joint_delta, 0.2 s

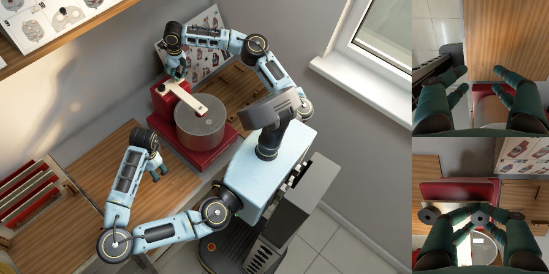R joints 107 25 -102 60 106 -94 128, 592 -178 277, 0 1 -100, -7 -100 -1, 0, tips 19 -9 128, 19 6 127, -19 12 129, -19 -14 130. L joints 109 65 -91 130 -74 97 61, 360 210 269, 0 0 -100, 100 -9 0, 43, tips 19 30 131, 19 -29 131, -19 -29 131, -19 29 131. Torso joints 750. Base. Camera -91 482 1311, 32 -41 -85, -78 -63 1

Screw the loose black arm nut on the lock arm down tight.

R513499475503518508821500t500502500i500498499m500492497r500508497 L500501500502499499501499t500501500i500500500m500500500r500500500 T501 B500500500
